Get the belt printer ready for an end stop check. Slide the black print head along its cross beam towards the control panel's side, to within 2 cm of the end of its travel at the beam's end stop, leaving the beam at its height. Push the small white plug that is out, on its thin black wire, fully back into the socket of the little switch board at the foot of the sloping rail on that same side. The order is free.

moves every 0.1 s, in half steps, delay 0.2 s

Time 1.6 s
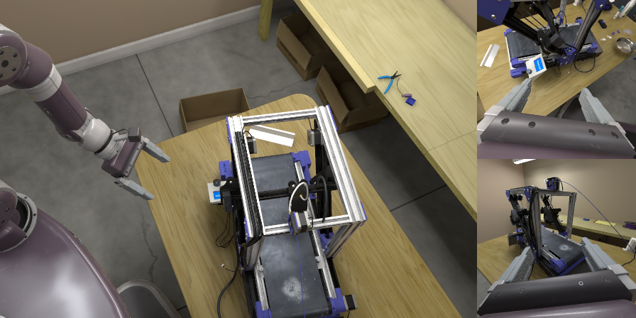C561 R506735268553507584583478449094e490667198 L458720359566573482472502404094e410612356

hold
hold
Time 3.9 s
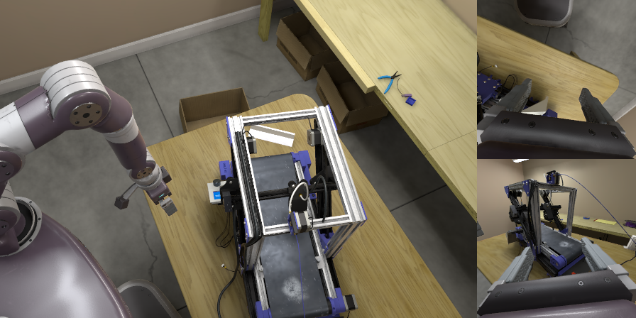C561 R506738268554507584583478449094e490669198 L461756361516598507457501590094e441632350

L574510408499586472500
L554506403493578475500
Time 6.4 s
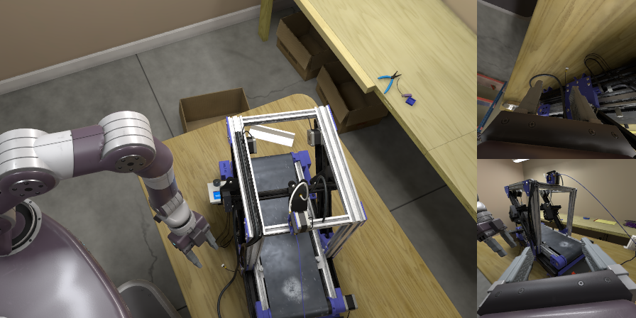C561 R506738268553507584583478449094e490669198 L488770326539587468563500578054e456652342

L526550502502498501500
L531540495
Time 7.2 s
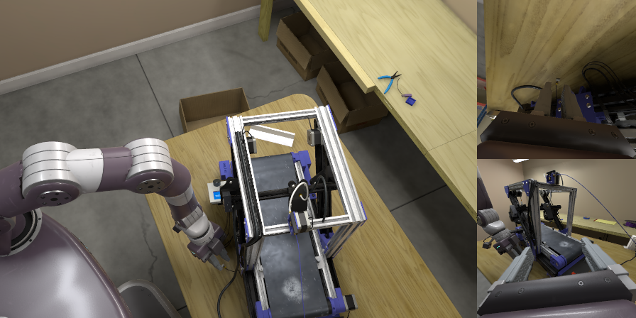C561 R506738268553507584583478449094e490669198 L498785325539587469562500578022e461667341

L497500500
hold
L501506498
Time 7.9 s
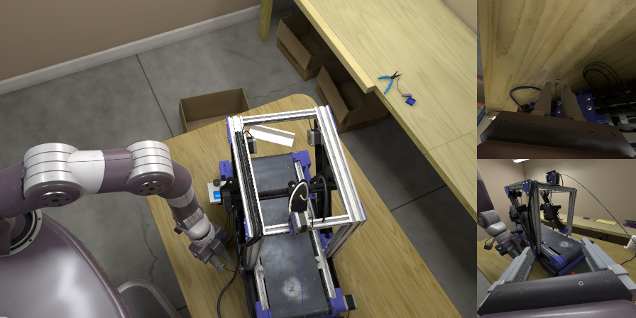C561 R506738268553507584583478449094e490669198 L499787325539587469562501579022e461671340

L505508496
hold
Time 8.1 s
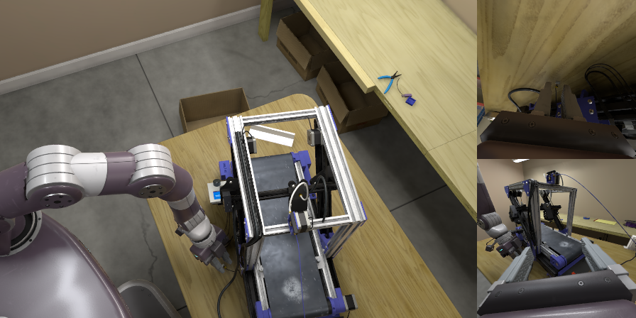C561 R506738268553507584583478449094e490669198 L500789324539587469562501578022e462673339

hold
L497498500501500498494
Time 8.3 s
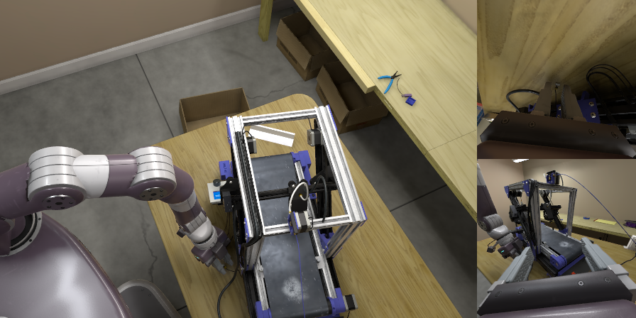C561 R506738268553507584583478449094e490669198 L500790324539587469562501578022e462673339

hold
L499498502500500500494
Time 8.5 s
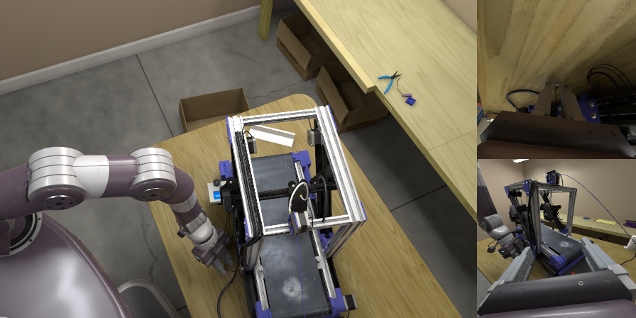C561 R506738268553507584583478449094e490669198 L500790324539587469562500579022e462673339

hold
L497500500500500500497
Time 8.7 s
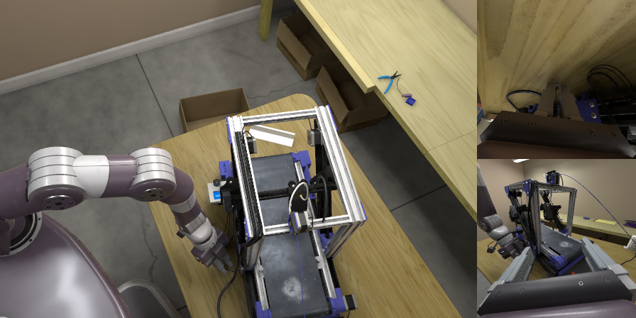C561 R506738268553507584583478449094e490669198 L500790324539587469562500579011e462673339

hold
L498498499500500500497
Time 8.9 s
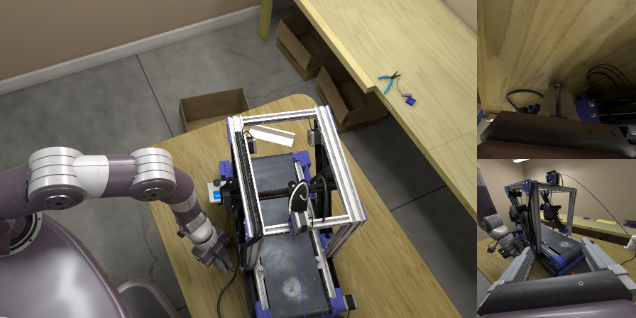C561 R506738268553507584583478449094e490669198 L500790324539587469562500579008e462673339

hold
hold
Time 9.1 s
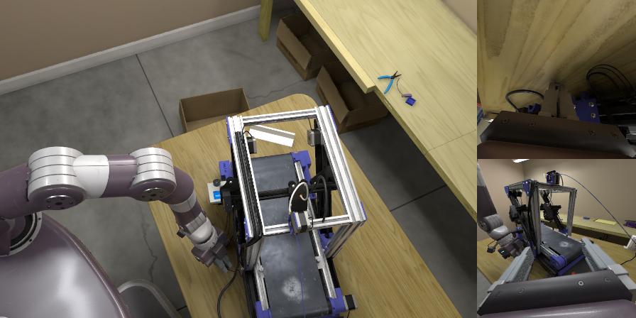C561 R506738268553507584583478449094e490669198 L500790324539587469562500579008e462673339

hold
L497492500502506497500
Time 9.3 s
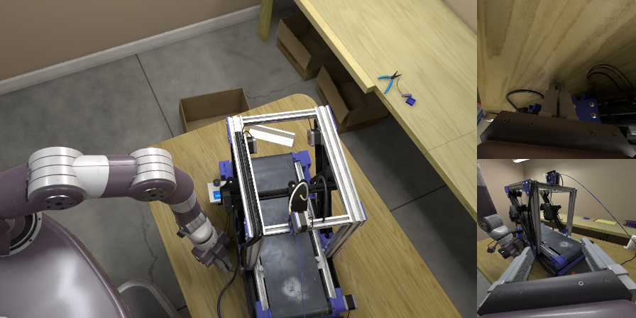C561 R506738268553507584583478449094e490669198 L500790324539587469562500579008e462673339

L496484499506514492500
L494476498512524487500
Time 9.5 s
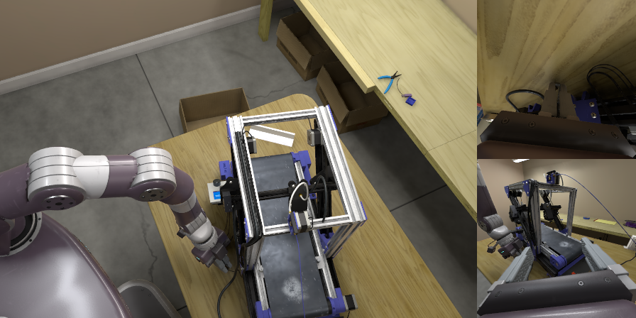C561 R506738268553507584583478449094e490669198 L500790324539587469563499578008e462673339

L494470498517532480500
L496472499523536475500
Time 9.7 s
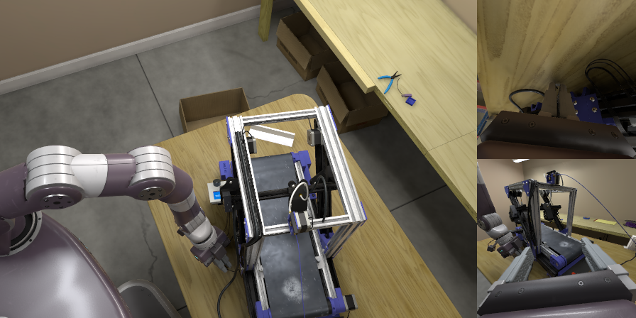C561 R506738268553507584583478449094e490669198 L500787323541586469569493572008e461670338

L498478503526538472500
L498482506527540470500
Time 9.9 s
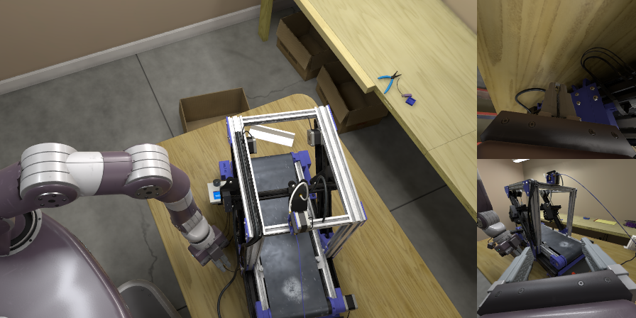C561 R506738268553507584583478449094e490669198 L499784323544585471577481561008e460668338

L498482506527538470500e478496496
L498482503528538469500e478498496
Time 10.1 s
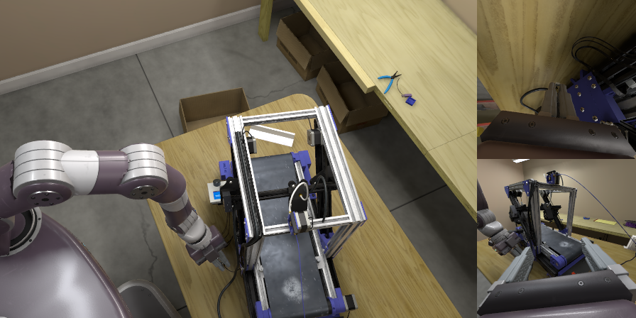C561 R506738268553507584583478449094e490669198 L499782324549583473582467546008e458667338

L498482503528538469500e483500500
L499482504530538470500e486502502
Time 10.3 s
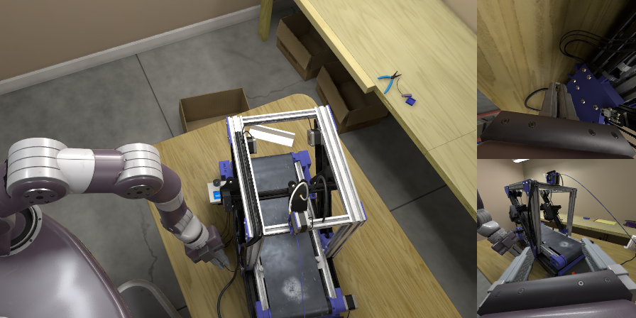C561 R506738268553507584583478449094e490669198 L499781324554580474583453530008e455667337

L501484506530536470500
L501486506532530467500
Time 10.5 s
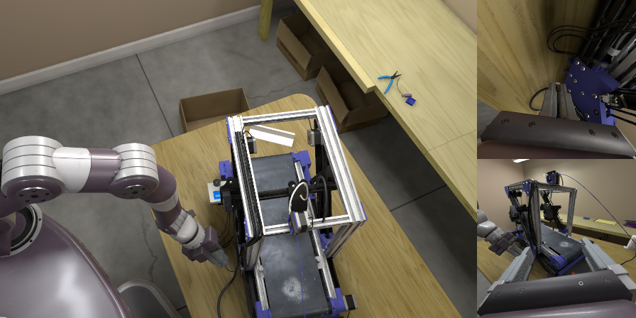C561 R506738268553507584583478449094e490669198 L499779325559577475580442513008e454667337

L504486505535526463500
R497498500 L505486506537522463500
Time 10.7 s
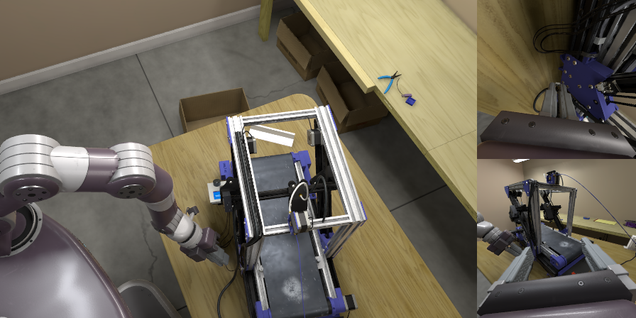C561 R506738268553507584583478449094e490669198 L499777325565572476574432497008e452668337

L508488506539518461500
L508488506537516460500
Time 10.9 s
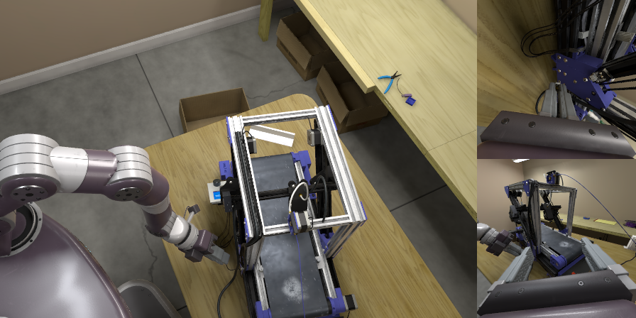C561 R506738268553507584583478449094e490669198 L500776326573566480563425481008e451670336

L505486506537516460500
L505486506539516461500
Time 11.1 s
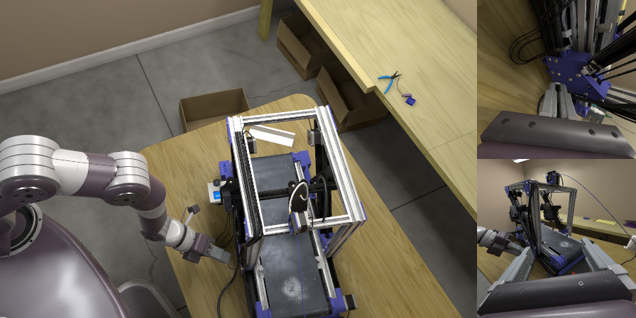C561 R506738268553507584583478449094e490669198 L501775326580557484550420466008e449673335

L508486506539516461500
L508488509536512462500
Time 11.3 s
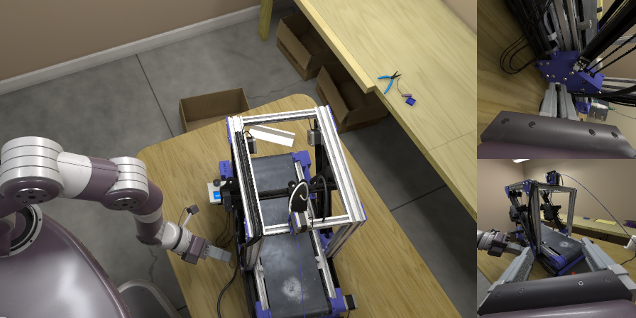C561 R506738268553507584583478449094e490669198 L502773327587548487536420452008e448677335

L509488512530506463500
L509488512521502471500
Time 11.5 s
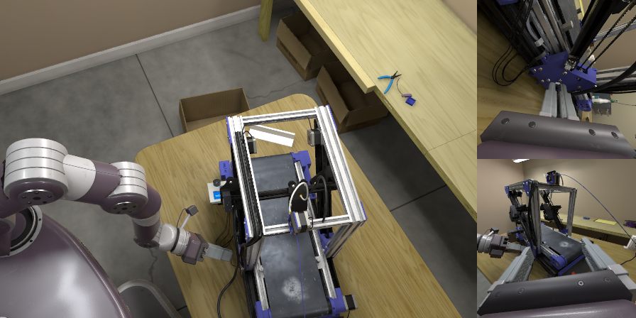C561 R506738268553507584583478449094e490669198 L503772328592537488523424439008e447682335

L506492509513500482500
L502496507506500492500
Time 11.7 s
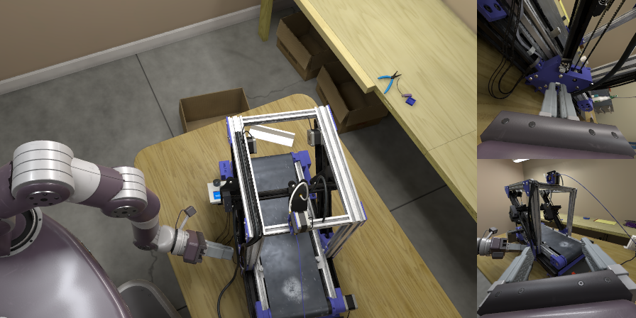C561 R506738268553507584583478449094e490669198 L504771329596528490514428432008e446687335

L499498502502500497500
hold
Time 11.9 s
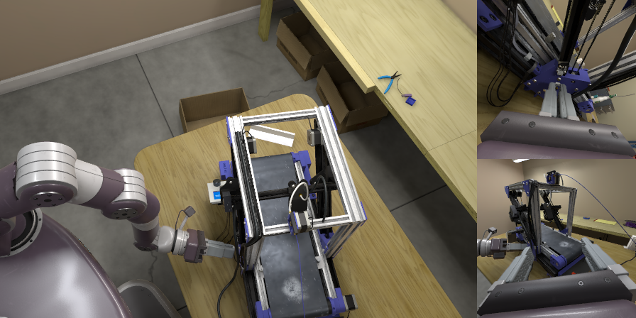C561 R506738268553507584583478449094e490669198 L505771330596525491512429430008e446688335

hold
hold
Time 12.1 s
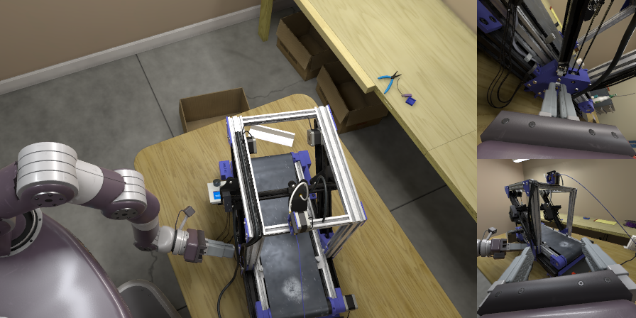C561 R506738268553507584583478449094e490669198 L505771330597524491511429430008e446688335

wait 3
L502500501
hold
L499498502
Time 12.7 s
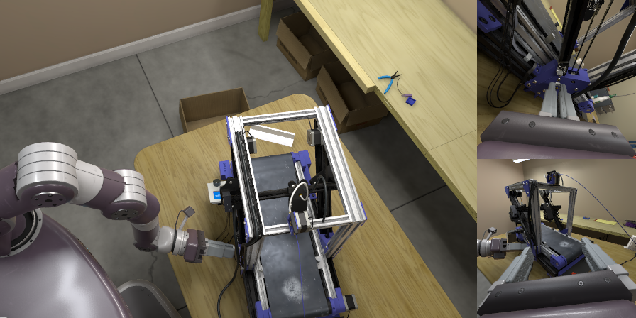C561 R506738268553507584583478449094e490669198 L505771330597524491511429430008e446688335

L497498500
L499498502
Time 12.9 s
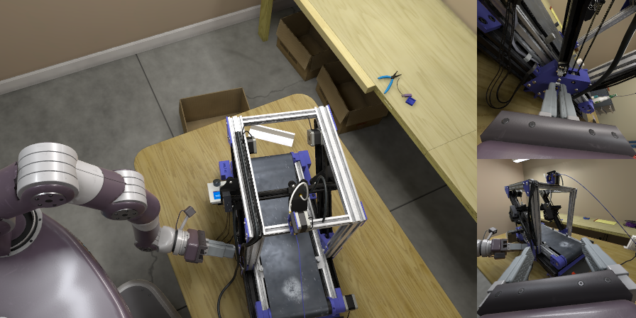C561 R506738268553507584583478449094e490669198 L505771330597524491511429430008e446688335

L500496503
L504492505
L506492509500502500500
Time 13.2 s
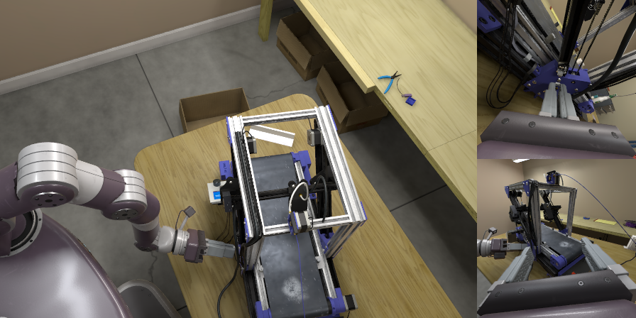C561 R506738268553507584583478449094e490669198 L505771330597524491511429430008e446688335

L506492509501504498500
L504492508
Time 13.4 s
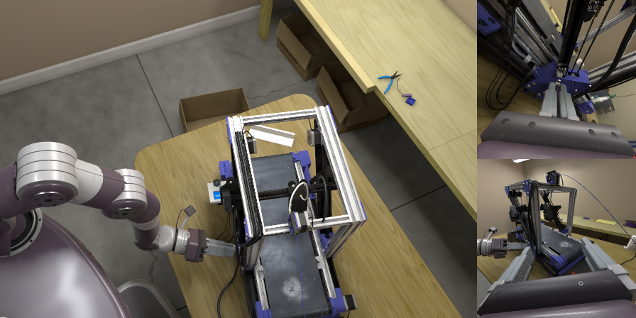C561 R506738268553507584583478449094e490669198 L506770331597524491511429430008e446687336

L501492506
L499494504
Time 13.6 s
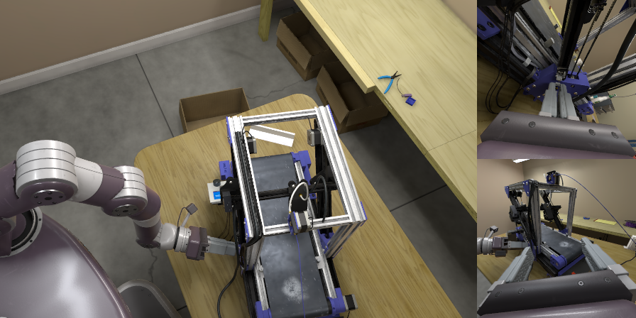C561 R506738268553507584583478449094e490669198 L507769332597524490510430430008e446687337

L498494506
L499494504
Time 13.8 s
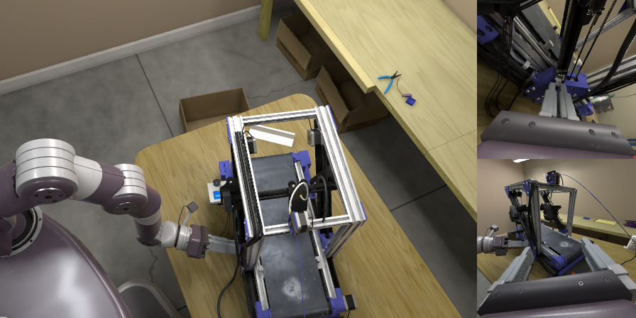C561 R506738268553507584583478449094e490669198 L507769332597524490510430429008e446687338

L501492506
L500492507
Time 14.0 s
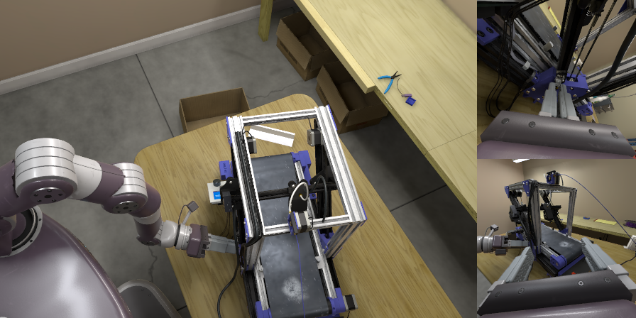C561 R506738268553507584583478449094e490669198 L507768332596524489510430429008e446686338

L498490509
L497488510
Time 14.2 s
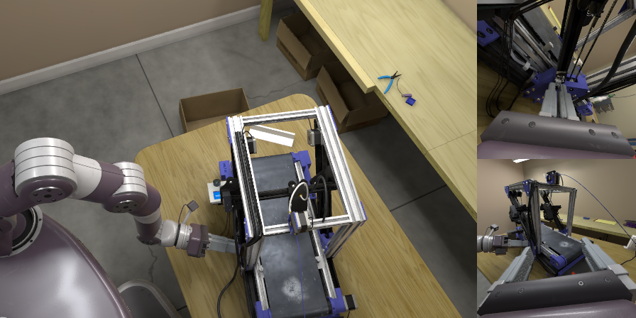C561 R506738268553507584583478449094e490669198 L507768332596524489510430430008e446686338

hold
hold
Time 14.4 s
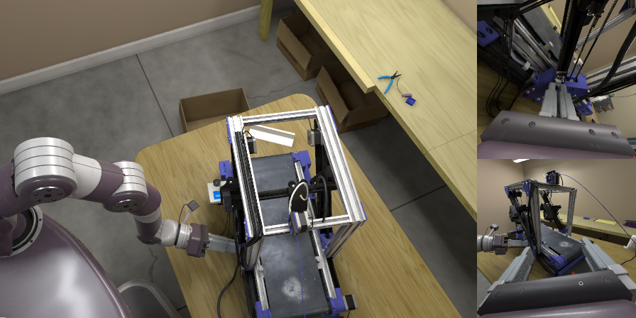C561 R506738268553507584583478449094e490669198 L507768332596525489510430430008e446686339

L500490507
L499494504
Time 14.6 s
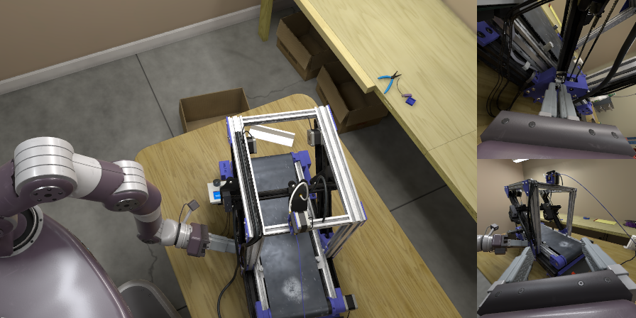C561 R507738268553507584583478449094e490669198 L507768332596526488510430430008e446685339

R497498500 L499498502
L500500500
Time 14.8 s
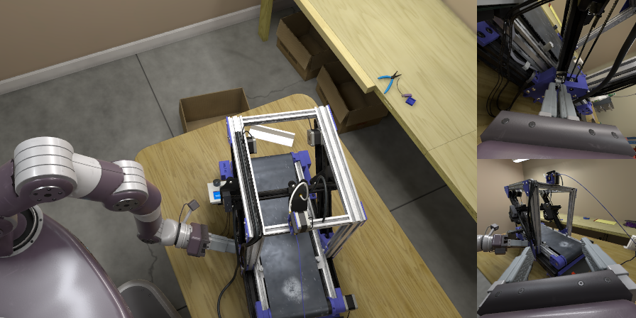C561 R506737268553507584583478449094e490669198 L507768332596525488510430430008e446686338

hold
hold
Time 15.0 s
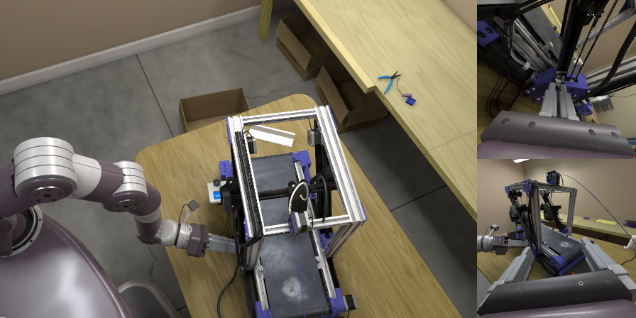C561 R506737268553507584583478449094e490669198 L507768332596524489510430430008e446686338

L500500500500500500514
R499498502
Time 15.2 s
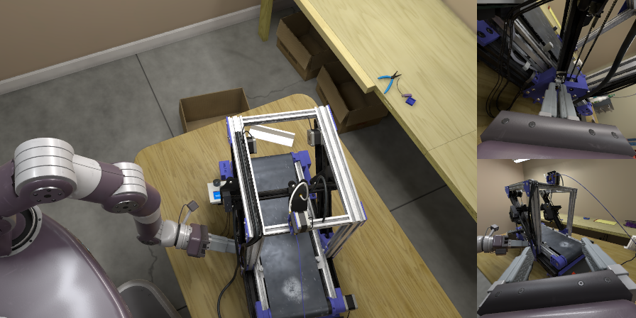C561 R506737268553507584583478449094e490669198 L507768332597524489510430430008e446686338

hold
hold
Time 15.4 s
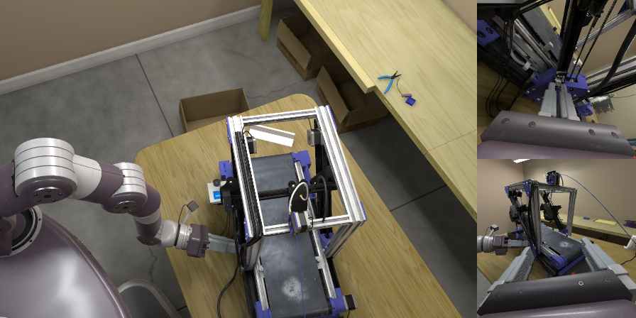C561 R506738268553507584583478449094e490669198 L507769332597524489510430430022e446687338

hold
hold
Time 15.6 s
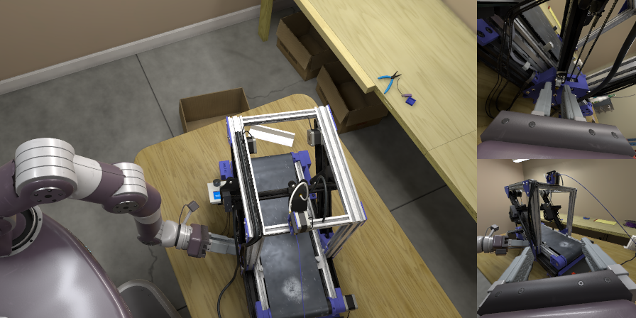C561 R506737268554507584583478449094e490669198 L507769332596524489510430430022e446687338

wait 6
L496498502
hold
hold
hold
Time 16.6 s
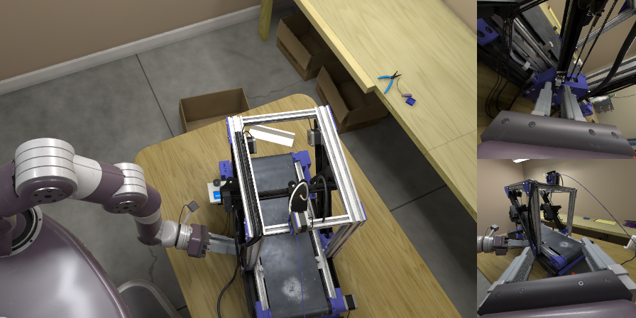C561 R506737268553507584583478449094e490669198 L507769332596524489510430430022e446686338

L493496500499500502500
L487496500499500504500
L477494501500500513500
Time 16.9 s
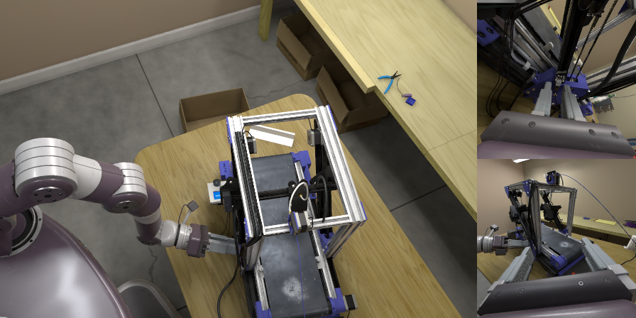C561 R506737268553507584583478449094e490669198 L507768332596524489510430430022e446686338

L467494498503500522500
L461490496504500528500
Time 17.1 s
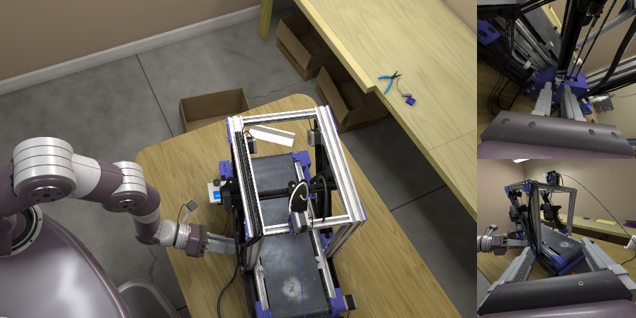C561 R506737268553507584583478449094e490669198 L505768332596527489512430430022e445683338

L459488495505500534500
L459484495505500536500
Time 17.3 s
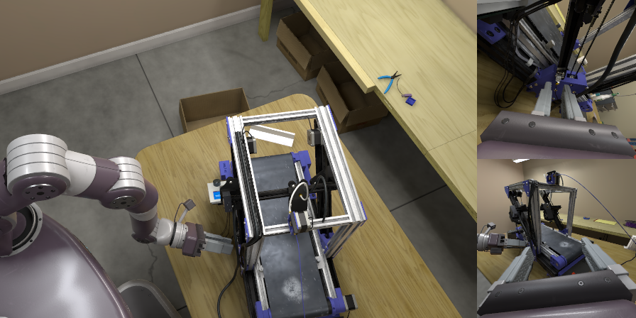C561 R506737268553507584583478449094e490669198 L501767332593536490518432429022e445677338

L460476497505502534478
L464458508504508525500
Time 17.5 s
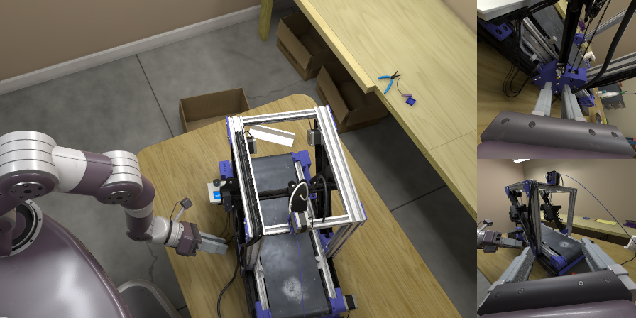C561 R506737268553507584583478449094e490669198 L497766331588547491527436428022e445668337

L469438522504512515500
R497498500 L473420533503518502500
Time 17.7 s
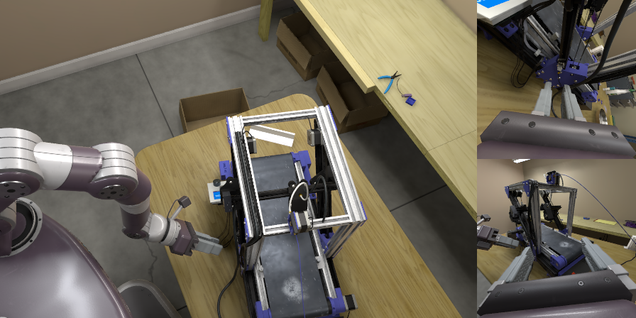C561 R506737268553507584583478449094e490669198 L493763331581557491533441427004e443659338

L477406541505522494500
L479400544508524489500
